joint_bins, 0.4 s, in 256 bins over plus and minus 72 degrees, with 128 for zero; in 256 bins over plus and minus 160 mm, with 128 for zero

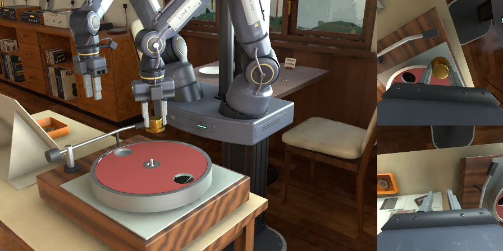R joints -16 22 -6 105 -21 59 22, 430 -174 218, 0 0 -100, -1 100 0, 36. L joints -47 33 -29 109 -5 49 84, 402 79 181, 0 0 -100, -87 50 0, 39. Torso joints 524. Base. Camera 1108 873 593, -68 -64 -37, -68 74 -3

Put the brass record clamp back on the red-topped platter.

128 128 128 128 128 128 128 83 134 135 109 110 142 139 171 66 128 128 128 128
